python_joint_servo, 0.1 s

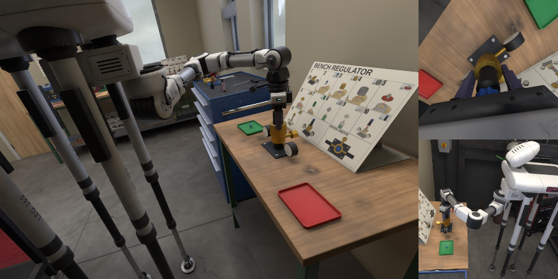R joints -56 98 86 119 -99 -90 -36, 660 -29 965, 0 0 -100, 46 89 0, 58. Torso joints 651. Base. Camera 309 -633 1282, 12 88 -46, 96 -22 -17
arm.servo_j([-0.982, 1.710, 1.495, 2.082, -1.730, -1.571, -0.622])
arm.gripper.move(0.058)
torso.move(0.651)
base.move(0.000, 0.000, 0.000)

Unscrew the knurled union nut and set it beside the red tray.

arm.servo_j([-0.984, 1.747, 1.513, 2.080, -1.755, -1.537, -1.042])
arm.gripper.move(0.048)
torso.move(0.653)
